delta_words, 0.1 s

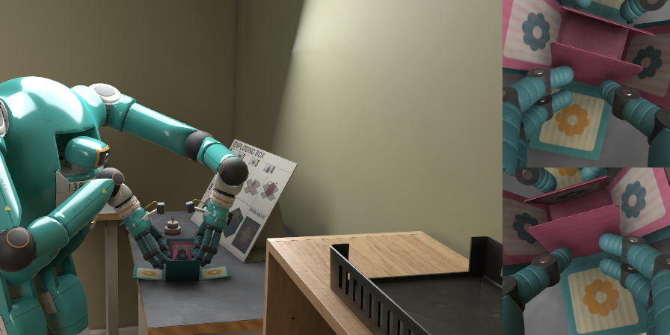R -198 547 1479, 56 82 6, -6 12 -99, 23, tips 0 -21 146, 12 19 147, -12 19 147. L -116 543 1490, -35 93 -5, -32 -7 94, 22, tips 0 20 145, 12 -19 147, -12 -19 147. Base. Camera 593, 1 20 98, 100 -3 0

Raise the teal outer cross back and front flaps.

R left 15 up 2 near 2 tipnear 1 tipleft 9 open 1t500501500i500500499m500500500 L right 16 up 1 away 2 tipright 4 open 1t500500501i500500500m500500500 B500500500
